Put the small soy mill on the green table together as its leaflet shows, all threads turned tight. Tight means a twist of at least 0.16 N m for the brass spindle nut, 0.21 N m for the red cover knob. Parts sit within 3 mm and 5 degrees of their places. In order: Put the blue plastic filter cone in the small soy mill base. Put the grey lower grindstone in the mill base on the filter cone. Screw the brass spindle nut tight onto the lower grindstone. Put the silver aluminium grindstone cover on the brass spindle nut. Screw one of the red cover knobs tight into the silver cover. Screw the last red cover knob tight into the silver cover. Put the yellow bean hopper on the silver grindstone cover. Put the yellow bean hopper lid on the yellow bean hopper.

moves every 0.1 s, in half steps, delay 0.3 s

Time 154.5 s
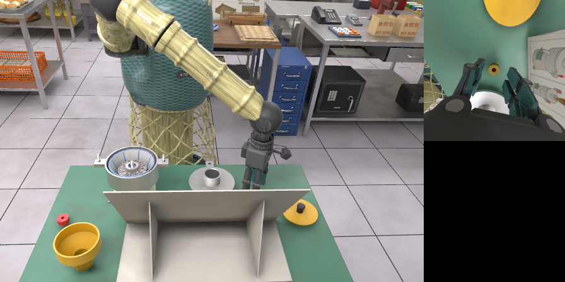C534 R539664436500600501458500409048e442544467

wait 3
R500500500
hold
hold
R496528501
R494552502
R496554501
R500536500
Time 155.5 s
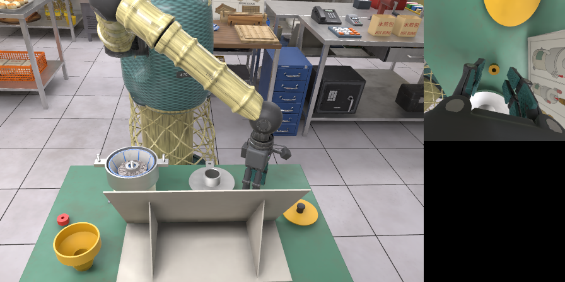C534 R539666435500600500458500409048e442545466

R500516500
R500504500
hold
R501500502500500500460
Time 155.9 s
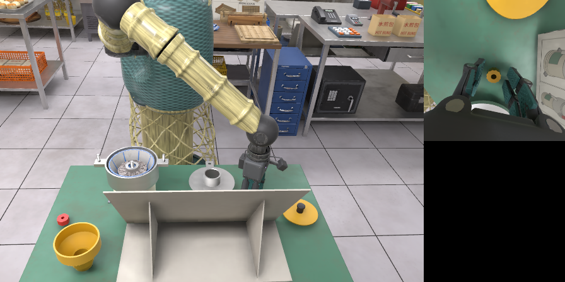C534 R538674435500600501458500409048e444548465

R501498502500500500460
R501498502500500500460
R500500500500500500475
hold
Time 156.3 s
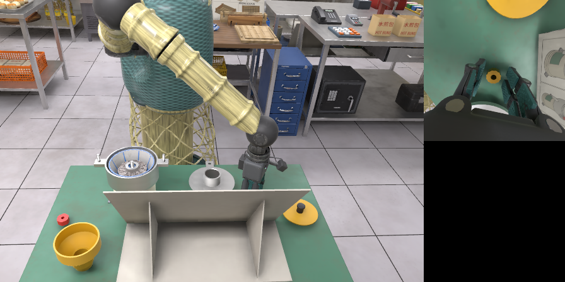C534 R538674435500600501458500409025e445548465

hold
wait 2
R498470501500492500500e484490501
R494436500500482500500e466476506
R474410498500470500500e442464508
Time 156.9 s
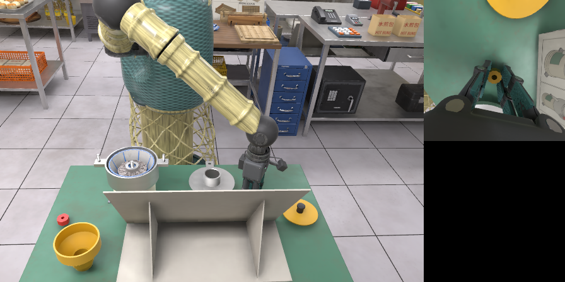C534 R538674435500600501458500409024e444548465

R453400498500458500500e421462508
R440396495500450500500e406462508
R434398497500448500500e404468509
R428402497503448501500e400474510
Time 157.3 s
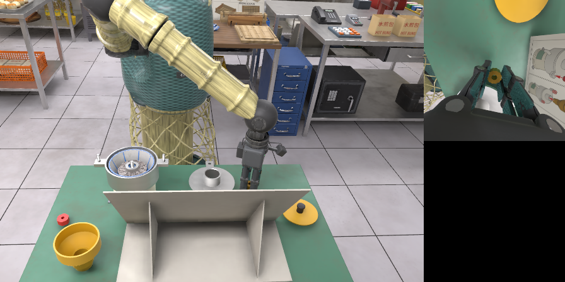C534 R533657435500600500479500402024e433541466

R417410496503446501500e395480513
R404424494501442502500e389492513
R394438495501442502500e383502513
R388454495503442501500e379510514
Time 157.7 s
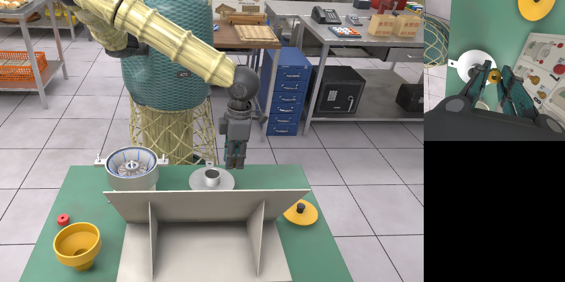C534 R517636435501600500518500402024e411535469

R383468492503442501500e378518517
R379480493501444502500e380526518
R377488494501446502500e379532523
R377496496501448502500e382540526
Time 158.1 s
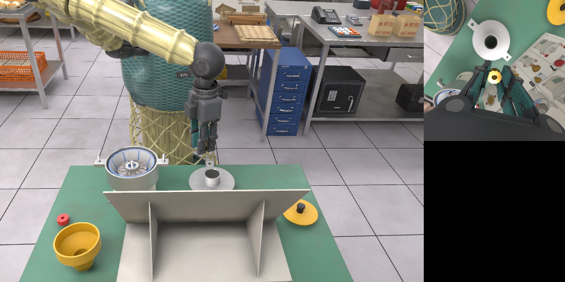C534 R494625433501600500558500419024e384537472

R379502495501448502500e388544530
R383506494501448502500e395546532
R394512495501452502500e409546530
R430524498501466502500
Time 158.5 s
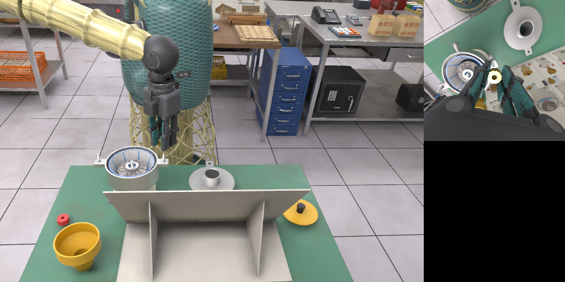C534 R467624432501600500585499447024e358545478

R468534497501480502500
R492526500501490502500
R498508501501496502500
hold
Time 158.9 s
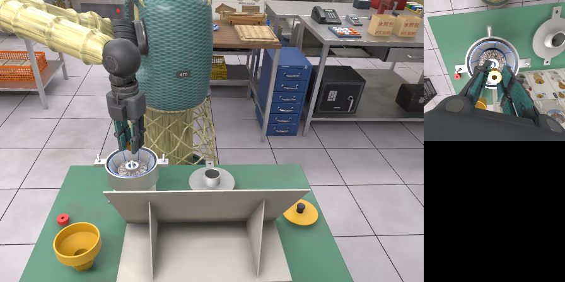C534 R451629431501600500596499472024e344553483

hold
hold
hold
hold
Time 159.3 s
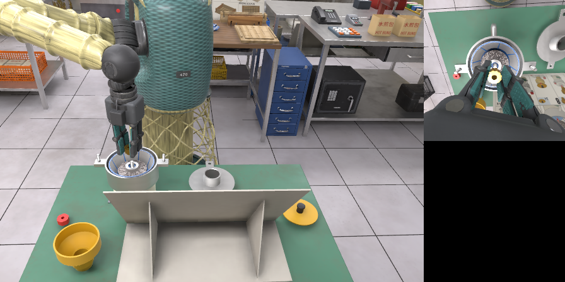C534 R451630431500600500596500473024e344553483

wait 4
R503512503
R505526503
R503530501
R501524502500496500500
R501516502499478498500
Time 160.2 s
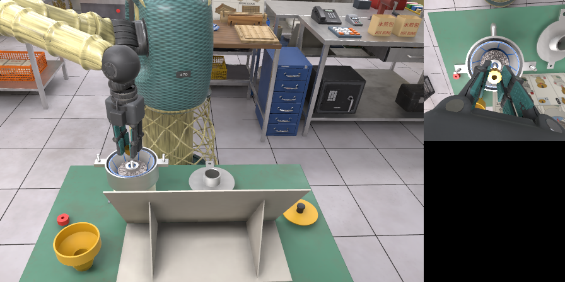C534 R451632432500600500596500473024e345554482

R502510499499458498500e494518495
R502508499500448500500e496520493
R501506502500448500500e496518495
R501506502500448500500
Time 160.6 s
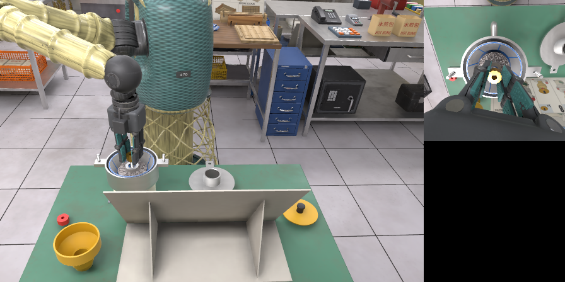C534 R451637432500600500599500484024e344557481

R501506502500452500500
R500502500500470500500
hold
R501498502500498500500
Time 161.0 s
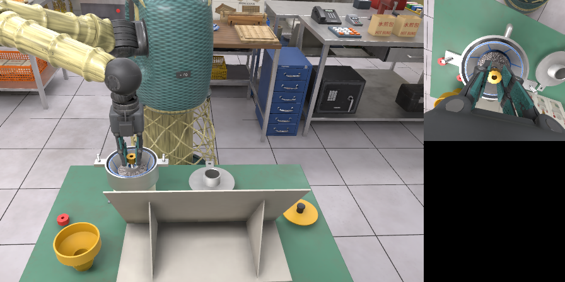C534 R451638432500600500597500524024e344559480

hold
R502500499
R500506500
R501510502500508500500
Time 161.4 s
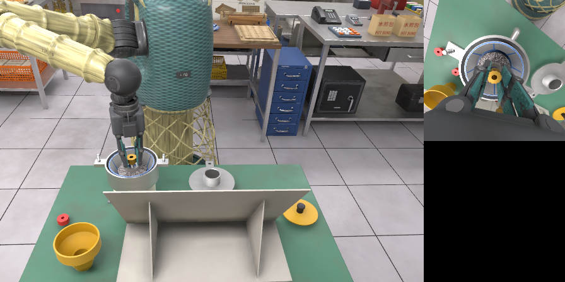C534 R451638432500600500595500532024e344560480

R503508501500544500500e500498500
R503506501500582500500e504492501
R503506501500600500500
R503506501500604500500e508480504
